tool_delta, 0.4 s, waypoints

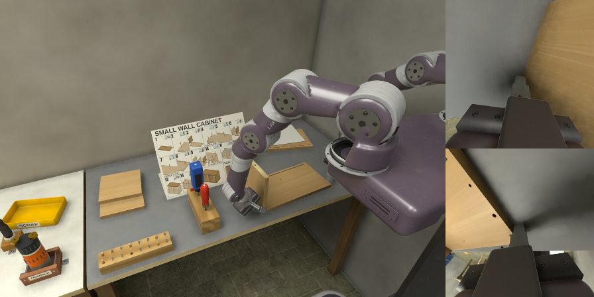R 469 842 951, -24 94 -23, 95 27 14, 0. L 118 842 783, 41 82 40, 68 -56 47, 0. Base. Camera 1659, -1 57 82, 100 2 0

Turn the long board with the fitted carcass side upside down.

R498494504501500501500 L497506504501500500500 B500500500
